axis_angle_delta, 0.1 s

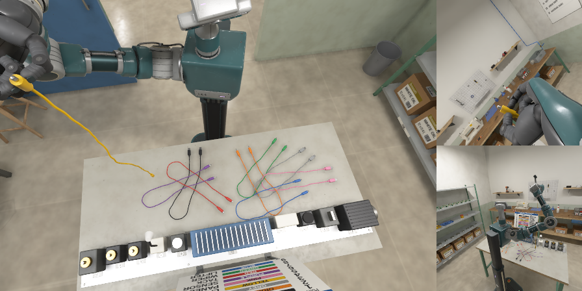R 472 -156 907, 62 77 -17, 78 -63 0, 2, tips 18 34 106, 19 57 108, 6 45 62, -10 43 56, -22 42 51. Base. Camera 614 94 1142, -38 -4 -92, -12 99 1

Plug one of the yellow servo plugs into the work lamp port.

position: 0.1 -0.1 0.0; gripper: 0.0; thumb: 0.0 0.2 -0.1; index: 0.1 -0.4 -0.2; middle: 0.0 0.0 0.0; ring: 0.0 0.0 0.0; little: 0.0 0.0 0.0
base: 1.0 2.1 -2.7
